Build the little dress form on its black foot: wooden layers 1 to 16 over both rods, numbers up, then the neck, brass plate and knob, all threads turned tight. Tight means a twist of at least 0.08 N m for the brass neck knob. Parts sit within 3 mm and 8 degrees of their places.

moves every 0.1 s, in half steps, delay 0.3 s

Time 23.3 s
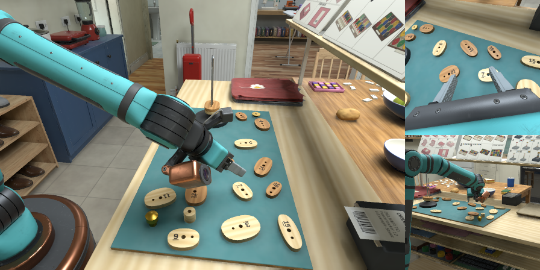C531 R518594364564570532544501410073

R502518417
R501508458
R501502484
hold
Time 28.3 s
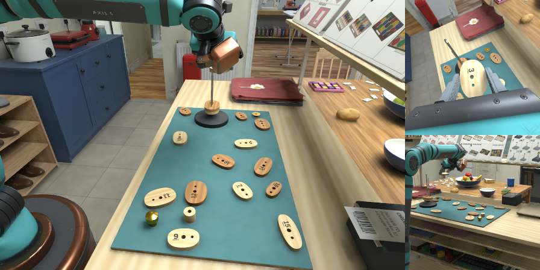C531 R512546437520570568596500472057

R487502605504486498500
R489512573
R491512535
R494504511
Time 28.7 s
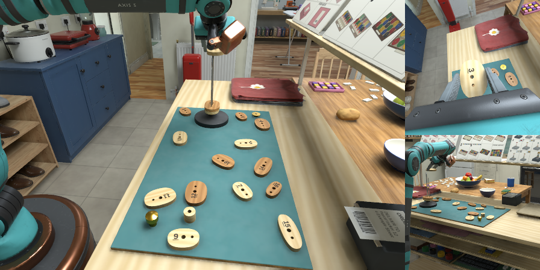C531 R510542462508569572599500489057

hold
hold
hold
hold
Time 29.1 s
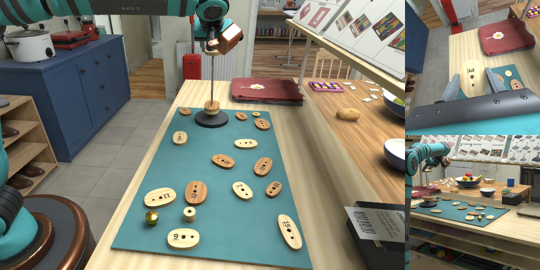C531 R509544466508568573599500489057

hold
R499496496
hold
hold
R498498500
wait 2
R496500501
R495504503
R495510503
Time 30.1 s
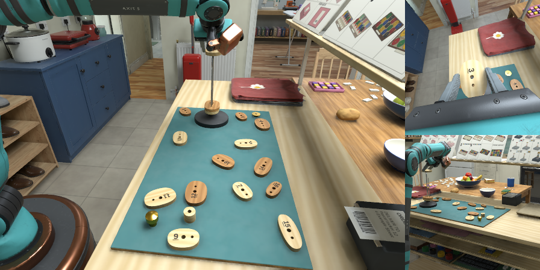C531 R509544466508568573599500489057

R498512502
R498508500
hold
hold
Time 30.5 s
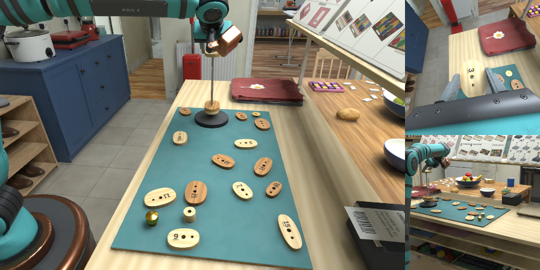C531 R509546467508568573599500489057

R498496498
hold
R498506498
R498520498
R498544498
R498572500
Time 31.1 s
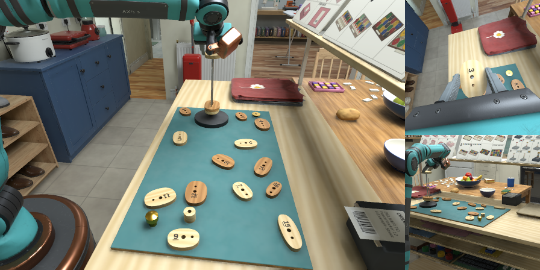C531 R509547467508568573599500489057

R498594500
R498606500
R498608498
R498610498
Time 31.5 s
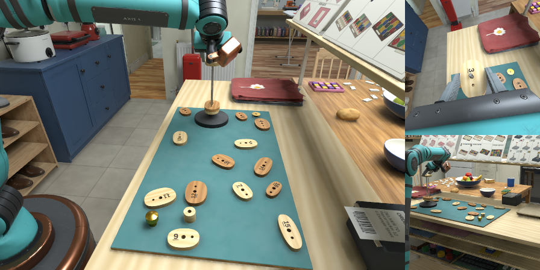C531 R509557467508568573599500489057

R498602498
R498592498
R498570498
R496548497
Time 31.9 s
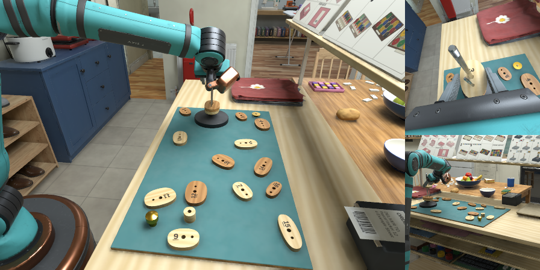C531 R509579467508568573599500489057

R496526497
R498510500
R498502500500500500511
hold
